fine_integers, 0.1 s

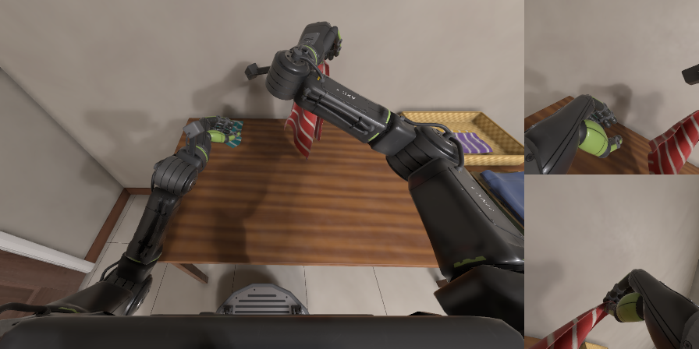R 642 -151 1155, 60 -54 -59, 63 -14 77, 0, tips 15 41 125, 22 51 126, 4 50 126, -12 46 122, -28 49 109. L 527 83 1013, 58 -72 -38, -81 -57 -17, 22, tips 15 -29 124, 21 -65 125, 4 -66 125, -13 -66 122, -28 -67 109. Base. Head 0 52. Camera 98 0 1354, 62 0 -79, 0 -100 0
64153,-15092,115454,18572,12153,2934,0,1490,4116,12485,2234,5118,12587,382,4970,12551,-1204,4645,12184,-2794,4863,10941,52681,8291,101344,19995,-11897,14719,2162,1527,-2870,12423,2076,-6509,12527,386,-6555,12524,-1272,-6572,12173,-2761,-6745,10907,0,0,0,0,9060

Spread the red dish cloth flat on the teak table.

64749,-15781,115514,18378,11226,2511,0,1662,5945,11756,2009,3909,12082,399,4420,12262,-1202,4640,12185,-2783,4945,10940,52725,7103,100109,19776,-11119,15115,2214,1528,-2851,12455,2046,-6528,12531,384,-6520,12511,-1269,-6601,12222,-2808,-6763,10930,-1,13,0,19,9049
